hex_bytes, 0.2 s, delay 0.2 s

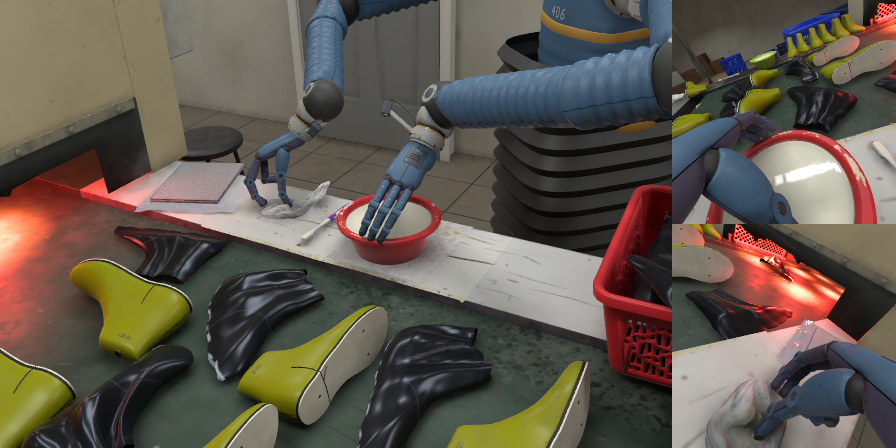R -177 675 1330, -8 95 -31, -99 -4 12, 40, tips 15 14 144, 24 69 142, 6 69 142, -9 31 70. L 37 624 1139, -39 91 9, 33 5 94, 116, tips 15 49 122, 23 -135 125, 6 -136 125, -11 -136 120. Camera 1452, -3 49 87, 100 7 0

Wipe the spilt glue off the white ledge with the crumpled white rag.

6FE7967A07FF800804A9680080080080080080080080080080080080080A8027FB7FE800804000800800800800800800800800800800800800
